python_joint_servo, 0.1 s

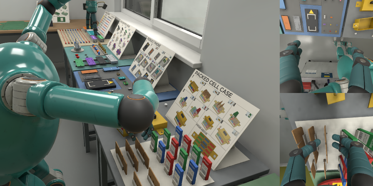R joints 98 70 -82 118 90 -78 70, 434 -195 82, 0 0 -100, 100 -1 0, 29, tips 0 -24 146, 12 23 147, -12 23 147. L joints 141 98 -83 104 -58 115 -48, 370 356 405, 0 -1 -100, 0 -100 1, 126, tips 0 75 145, 12 -74 147, -12 -74 147. Torso joints 433. Base. Camera 114 -907 696, 35 81 -46, 92 -38 5
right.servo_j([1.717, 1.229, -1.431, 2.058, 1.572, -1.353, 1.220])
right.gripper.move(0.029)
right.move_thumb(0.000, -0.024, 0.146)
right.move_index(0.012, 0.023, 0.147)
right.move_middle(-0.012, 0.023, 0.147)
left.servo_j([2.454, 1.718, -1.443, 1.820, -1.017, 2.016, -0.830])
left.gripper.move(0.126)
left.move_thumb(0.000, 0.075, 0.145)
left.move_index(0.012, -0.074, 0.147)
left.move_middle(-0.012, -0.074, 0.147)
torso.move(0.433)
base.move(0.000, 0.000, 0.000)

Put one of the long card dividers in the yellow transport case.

right.servo_j([1.703, 1.209, -1.467, 2.057, 1.540, -1.318, 1.230])
right.gripper.move(0.018)
right.move_thumb(0.000, -0.018, 0.146)
right.move_index(0.012, 0.017, 0.147)
right.move_middle(-0.012, 0.017, 0.147)
left.servo_j([2.451, 1.718, -1.445, 1.822, -1.018, 2.013, -0.831])
